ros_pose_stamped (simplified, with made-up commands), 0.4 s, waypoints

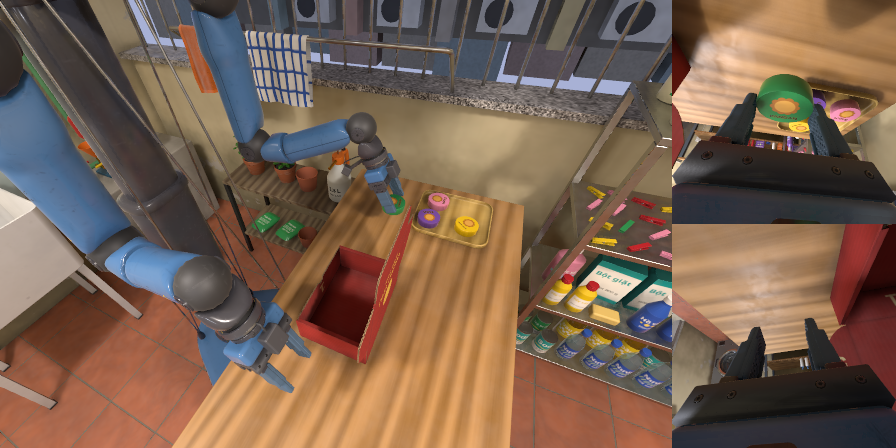R 463 -247 1036, 50 0 -87, 0 100 0, 50. L 492 261 1015, 45 0 -89, 0 100 0, 65. Base. Camera 631 -379 1574, -32 63 -71, 91 41 -5
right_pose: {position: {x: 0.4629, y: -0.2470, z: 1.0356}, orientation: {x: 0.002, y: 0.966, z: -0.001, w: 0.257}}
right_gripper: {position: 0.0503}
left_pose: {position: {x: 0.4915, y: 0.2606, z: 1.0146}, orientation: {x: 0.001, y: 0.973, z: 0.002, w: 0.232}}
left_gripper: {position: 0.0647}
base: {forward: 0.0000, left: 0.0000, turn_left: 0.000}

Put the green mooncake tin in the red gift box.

right_pose: {position: {x: 0.4631, y: -0.2469, z: 1.0355}, orientation: {x: 0.002, y: 0.966, z: -0.001, w: 0.257}}
left_pose: {position: {x: 0.4858, y: 0.1120, z: 1.0172}, orientation: {x: 0.002, y: 0.972, z: -0.001, w: 0.233}}
left_gripper: {position: 0.0586}
